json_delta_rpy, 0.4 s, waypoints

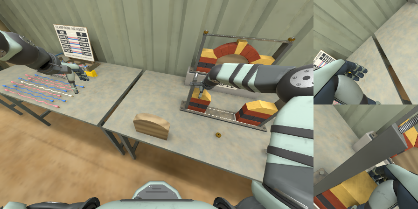R 635 -276 156, 0 -1 -100, 95 -31 0, 59, tips 12 3 104, 18 74 105, 4 75 105, -11 75 103. L 493 321 332, 0 0 -100, -100 1 0, 74, tips 13 4 105, 18 -83 106, 3 -83 106, -10 -83 102. Base. Head 0 48. Camera 133 1 606, 67 0 -74, 0 -100 0

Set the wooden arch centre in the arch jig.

{"right": {"position": {"x": -0.8, "y": -1.6, "z": -0.8}, "rotation": {"roll": 0.0, "pitch": 0.1, "yaw": 0.0}, "grip": 0.93, "thumb": {"thumb_x": 0.1, "thumb_y": -7.1, "thumb_z": 0.0}, "index": {"index_x": 0.0, "index_y": 8.1, "index_z": 0.1}, "middle": {"middle_x": -1.0, "middle_y": 8.1, "middle_z": 0.1}, "ring": {"ring_x": 0.0, "ring_y": 8.0, "ring_z": 0.1}}, "left": {"position": {"x": 0.0, "y": -0.2, "z": 0.1}, "thumb": {"thumb_x": 0.0, "thumb_y": 0.8, "thumb_z": -0.1}, "index": {"index_x": 0.0, "index_y": -0.9, "index_z": 0.2}, "middle": {"middle_x": 0.1, "middle_y": 0.1, "middle_z": -0.1}, "ring": {"ring_x": 0.0, "ring_y": -0.2, "ring_z": 0.0}}, "base": {"forward": 0.0, "left": -0.2, "turn_left": 0.0}}
